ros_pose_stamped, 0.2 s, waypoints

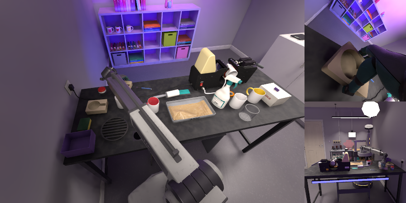R 868 124 58, -10 -20 -98, 88 -47 0, 93, tips 15 -15 119, 22 108 117, 4 107 121, -12 105 120, -28 100 100. Base. Camera 29 147 757, 63 -21 -75, -32 -95 0
pose: {position: {x: 0.8679, y: 0.1242, z: 0.0577}, orientation: {x: 0.851, y: 0.513, z: -0.093, w: 0.059}}
gripper: {position: 0.0931}
thumb: {thumb_x: 0.0149, thumb_y: -0.0150, thumb_z: 0.1192}
index: {index_x: 0.0215, index_y: 0.1084, index_z: 0.1170}
middle: {middle_x: 0.0039, middle_y: 0.1070, middle_z: 0.1214}
ring: {ring_x: -0.0121, ring_y: 0.1049, ring_z: 0.1197}
little: {little_x: -0.0281, little_y: 0.0996, little_z: 0.0995}
base: {forward: 0.0000, left: 0.0000, turn_left: 0.000}

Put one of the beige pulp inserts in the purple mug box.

pose: {position: {x: 0.8680, y: 0.1237, z: 0.0495}, orientation: {x: 0.850, y: 0.516, z: -0.091, w: 0.056}}
thumb: {thumb_x: 0.0137, thumb_y: -0.0105, thumb_z: 0.1202}
index: {index_x: 0.0211, index_y: 0.1015, index_z: 0.1199}
middle: {middle_x: 0.0039, middle_y: 0.1079, middle_z: 0.1205}
ring: {ring_x: -0.0117, ring_y: 0.1020, ring_z: 0.1207}
little: {little_x: -0.0281, little_y: 0.0997, little_z: 0.0997}
base: {forward: 0.0000, left: 0.0003, turn_left: 0.000}
